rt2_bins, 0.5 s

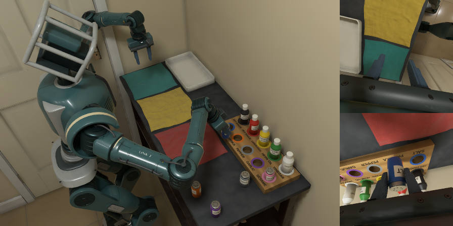R 553 -213 910, 49 -1 -87, 1 100 0, 35. L 373 246 1056, 1 -1 -100, -100 -1 -1, 50. Base. Camera 89 -1001 1897, 21 69 -69, 92 -38 -11

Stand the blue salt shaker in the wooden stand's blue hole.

0 158 166 124 128 129 131 184 128 128 128 128 128 128 138 128 128 128
